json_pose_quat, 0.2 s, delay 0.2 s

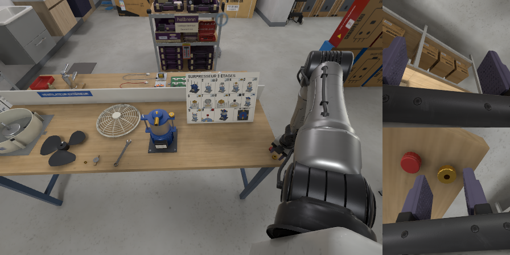R -12 -646 44, -1 0 -100, -88 48 1, 42. L 580 193 589, 1 -2 -100, -56 -83 1, 94. Base. Head -62 52. Camera 195 -66 804, 29 -54 -79, -88 -47 0
{"right": {"position": [-0.012, -0.646, 0.044], "rotation": [0.003, 0.511, -0.860, -0.002], "gripper": 0.042}, "left": {"position": [0.580, 0.193, 0.589], "rotation": [0.009, 0.957, -0.290, 0.010], "gripper": 0.094}, "base": [0.000, 0.000, 0.000], "head": [-1.086, 0.912]}

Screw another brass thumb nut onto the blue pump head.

{"right": {"position": [-0.011, -0.643, 0.027], "rotation": [-0.001, 0.602, -0.799, -0.001]}}
